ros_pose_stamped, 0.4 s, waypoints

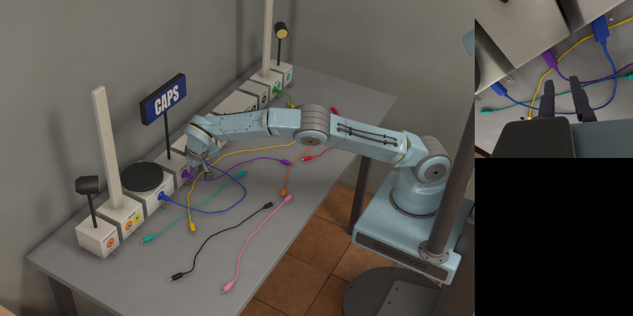R 689 348 81, 22 -6 -97, -30 -95 -1, 23. Base. Camera -167 1444 1286, 41 -65 -64, -84 -54 1
pose: {position: {x: 0.6888, y: 0.3478, z: 0.0806}, orientation: {x: 0.981, y: -0.152, z: 0.117, w: 0.015}}
gripper: {position: 0.0226}
base: {forward: 0.0000, left: 0.0000, turn_left: 0.000}

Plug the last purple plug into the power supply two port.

pose: {position: {x: 0.6579, y: 0.3088, z: 0.0840}, orientation: {x: 0.924, y: -0.365, z: 0.110, w: 0.040}}
base: {forward: 0.0000, left: 0.0001, turn_left: -0.001}
